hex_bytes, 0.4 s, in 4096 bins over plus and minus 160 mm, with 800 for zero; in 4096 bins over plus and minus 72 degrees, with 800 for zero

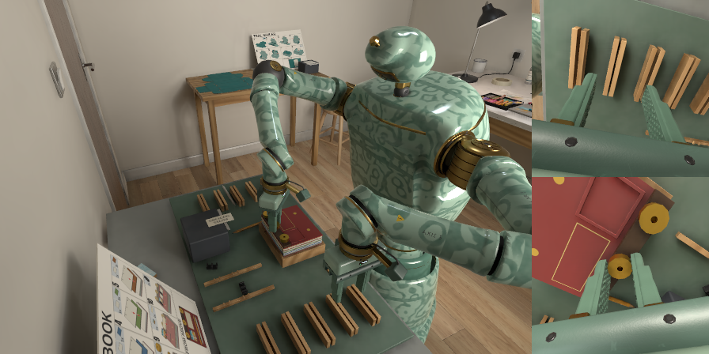R 11 604 695, -1 100 0, -37 0 -93, 24. L 159 569 443, 0 100 0, -91 0 -41, 50. Base. Camera 699, -1 54 84, 100 2 0

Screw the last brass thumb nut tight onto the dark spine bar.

80180780280080298EFF58008008008008008008AE800800800
